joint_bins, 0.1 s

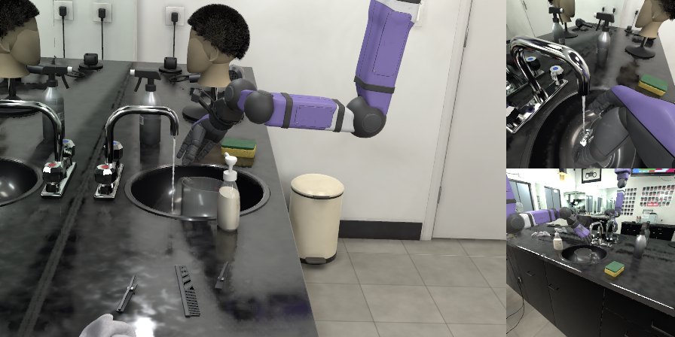R joints -98 0 104 67 -59 33, 91 451 89, -22 49 -85, 97 13 -18, 67, tips 15 6 122, 21 88 123, 4 89 123, -13 89 119, -27 89 104. Torso joints 493. Camera -1613 425 730, 93 -8 -36, -6 -100 6

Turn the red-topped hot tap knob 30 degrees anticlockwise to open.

117 137 113 135 139 138 184 128 128 128 128 128 128 128 128 128 128 128 128 128 128 128 128
